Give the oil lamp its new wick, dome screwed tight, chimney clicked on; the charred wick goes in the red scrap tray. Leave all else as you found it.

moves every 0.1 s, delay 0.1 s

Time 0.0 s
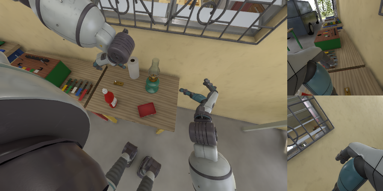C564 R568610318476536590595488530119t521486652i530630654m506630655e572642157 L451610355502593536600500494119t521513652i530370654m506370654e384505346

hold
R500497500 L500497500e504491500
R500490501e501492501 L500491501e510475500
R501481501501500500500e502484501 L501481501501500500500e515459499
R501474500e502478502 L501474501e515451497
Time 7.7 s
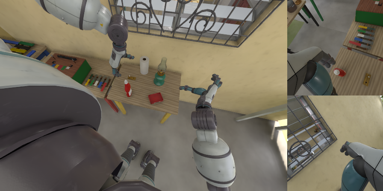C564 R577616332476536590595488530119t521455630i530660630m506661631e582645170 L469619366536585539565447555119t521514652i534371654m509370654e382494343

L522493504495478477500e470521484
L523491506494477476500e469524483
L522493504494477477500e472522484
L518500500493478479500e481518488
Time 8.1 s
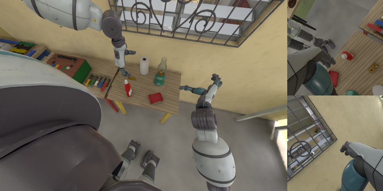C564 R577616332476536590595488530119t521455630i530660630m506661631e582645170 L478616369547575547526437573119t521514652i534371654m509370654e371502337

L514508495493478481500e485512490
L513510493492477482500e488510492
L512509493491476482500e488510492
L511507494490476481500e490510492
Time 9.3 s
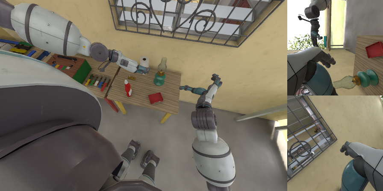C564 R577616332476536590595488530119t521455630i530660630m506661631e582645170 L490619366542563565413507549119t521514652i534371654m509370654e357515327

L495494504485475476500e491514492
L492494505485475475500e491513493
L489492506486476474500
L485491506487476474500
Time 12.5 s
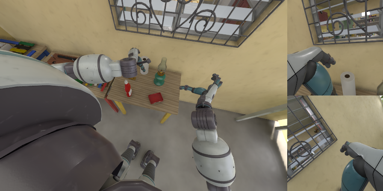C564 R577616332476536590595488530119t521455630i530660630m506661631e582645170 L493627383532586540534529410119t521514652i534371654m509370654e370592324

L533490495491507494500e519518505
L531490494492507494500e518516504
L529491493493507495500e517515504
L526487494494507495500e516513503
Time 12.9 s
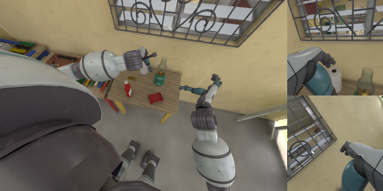C564 R577616332476536590595488530119t521455630i530660630m506661631e582645170 L507624380541587525526515405119t521514652i534371654m509370654e377600325

L524489494494507495500e514512502
L522490494495507496500e513511502
L519489494496506496500e512509502
L517490494496505496500e511508502
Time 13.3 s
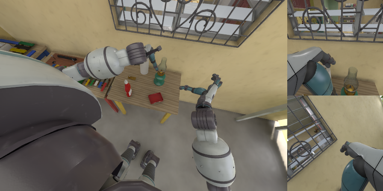C564 R577616332476536590595488530119t521455630i530660630m506661631e582645170 L517619377548586514517506402119t521514652i534371654m509370654e384605327

L514491495497504496500e509507502
L512492496498504497500e508506501
L510494496498503498500
L507494498499503498500
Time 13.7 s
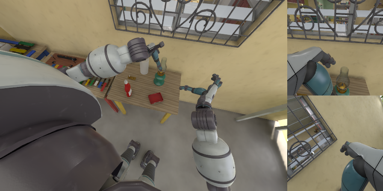C564 R577616332476536590595488530119t521455630i530660630m506661631e582645170 L523615375553584507512501401119t521514652i534371654m509370654e389608328

L505497498
L502498499499501499500
hold
hold
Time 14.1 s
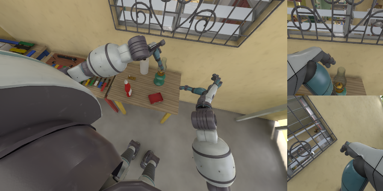C564 R577616332476536590595488530119t521455630i530660630m506661631e582645170 L524614374554584505510500400119t521514652i534371654m509370654e390608328

L500501500
hold
Rt500501501i500499501m500499501 Li500503501m500501500
R500506505500499500500t500505503i500496504m500496504 L501500502t500496501i500507501m500504500
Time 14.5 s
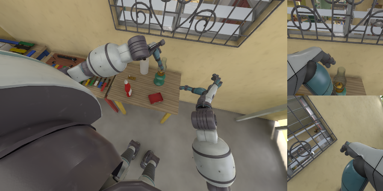C564 R577616332476536590595488530119t521455630i530660630m506661631e582645170 L524614374554584505510500400119t521514652i534371654m509370654e389608328

R499513512499497500500t500508508i500493508m500492508 L501500506t500493501i500510501m500508500
R501525521498494501500t500510509i500490509m500490509 L501501510t500490501i500510500m500510500
R505534528497491501500t500511509i500489509m500489509e524492514 L501500513t500490500i500510499m500510500
R510543531497489501500t500512508i500489509m500489509e534486515 L501500516t500490500i500510500m500510500
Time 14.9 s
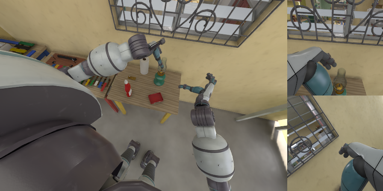C564 R577623338471537588593489536119t521464638i530651639m506651640e584645172 L525614377554584505510500400103t522505653i534383655m509379654e390608329

R514547532497487502500i500491507m500495504 L501499519t500490500i500505500m500511500
R515550531497485503500i500495503m500495503 L500499521t500494500i500505500m500505500
R515550531498483503500t500502502i500497502m500496503 L499498524t500494500m500505500
R512550531499483504500t500498500m500499500 L500498524501500500500t500498500i500501500m500501500
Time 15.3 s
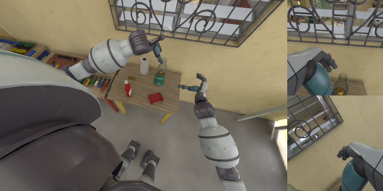C564 R581642351454539580585493553119t521475645i530641647m506643647e598639180 L525614385554584505510499400083t522494653i534392654m509390654e391607330

R508550532499483504500t500500499i500492504m500496501 L501500523t500490500i500504500m500506499
R501549533500484505500t500496497i500499501m500499501 L503503519t500498500i500501500m500502500
R494547534501485505500t500500499i500501499 L504504515
R484544534501486506500t500505502i500499500m500501500 L506508511
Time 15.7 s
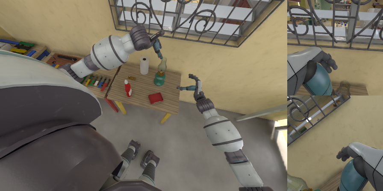C564 R582661364434535567571497571119t521473644i530637649m506640649e613629194 L525614393554584505510500400074t522488653i534394654m509394654e393606332

R476539534502486505500t500517506i500491503m500496500 L506511508
R470532532502488505500t501500500i500502499m501500500 L507511505
R467527529502491504500t500496499i500505498m500501500e486500549 L507511502
R471518522501495503500t500493498e482506534 L505509500
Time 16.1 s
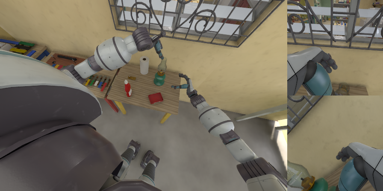C564 R570677378420527554556500583119t522479647i530638648m506639649e615624222 L529619396554584505510500400076t522490653i534394654m509393654e397609332

R477511515e484507521 L504506499
R487503509500499500500e491504510 L502502499
Re495503503
L500501500
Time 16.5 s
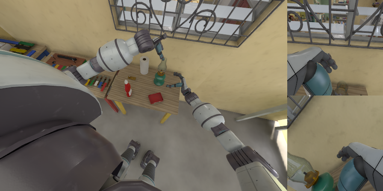C564 R563679382418525552554500584119t521477646i530640648m506640649e611625228 L530620396554584505510500400076t522490653i534394654m509393654e398610332

hold
hold
R491503505
R483505511
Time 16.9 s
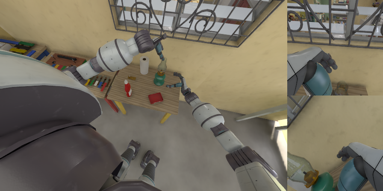C564 R563680383419526552554500584119t521477646i530640648m506640649e610626229 L530620396554584506510500400076t522490653i534394654m509393654e397610332

R475507517
R474507518500501499500
R472508518
R473509517
